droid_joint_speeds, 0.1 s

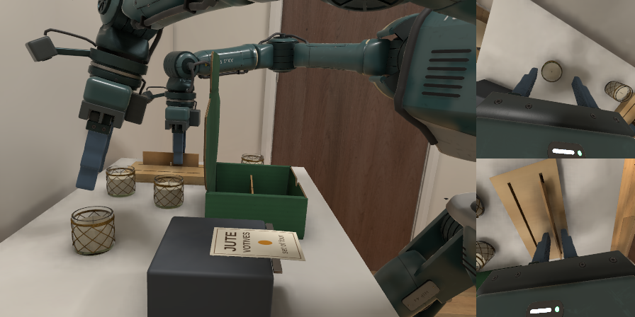R joints 92 37 -101 77 -87 81 -140, 551 -224 42, 1 0 -100, 0 -100 0, 22. L joints 100 22 -103 73 -92 77 -115, 606 131 108, 26 6 -96, 25 -97 0, 68. Torso joints 313. Base. Camera 418 572 243, -1 -97 -24, -100 -1 5

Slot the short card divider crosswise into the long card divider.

[-0.01, 0.00, 0.00, -0.01, -0.01, -0.01, 0.00, 0.82, 0.00, 0.00, 0.00, 0.00, 0.00, 0.00, 0.00, 0.38, 0.000, 0.000, 0.000, 0.00]
